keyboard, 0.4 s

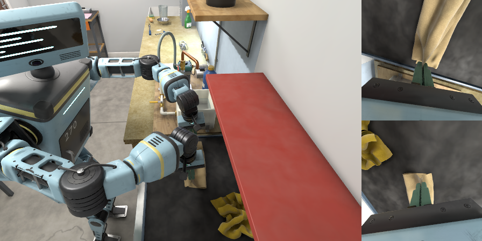R 44 697 454, 15 99 0, -99 15 -8, 2. L 64 692 660, 17 99 1, -98 17 -7, 2. Base. Camera 746, 0 67 74, 100 0 0

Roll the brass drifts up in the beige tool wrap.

R> d26 r22 w1 i1 l8 x2 L> d8 r4 w1 l8 x2
